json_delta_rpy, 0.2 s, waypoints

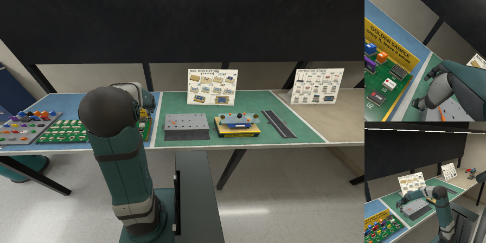R 126 -533 129, 9 -4 -99, -3 -100 4, 38, tips 15 10 125, 15 82 125, 6 44 74. Base. Head -92 43. Camera -62 90 648, -2 -73 -68, -100 3 0

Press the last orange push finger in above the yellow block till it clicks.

{"arm": {"position": {"x": -18.0, "y": 0.7, "z": 0.1}, "rotation": {"roll": -1.9, "pitch": -4.1, "yaw": -6.9}, "grip": 0.24, "thumb": {"thumb_x": 0.0, "thumb_y": 11.0, "thumb_z": 0.0}, "index": {"index_x": 0.0, "index_y": -12.0, "index_z": 0.0}, "middle": {"middle_x": -0.1, "middle_y": 0.0, "middle_z": -0.2}}, "base": {"forward": 0.2, "left": 0.0, "turn_left": 0.0}}
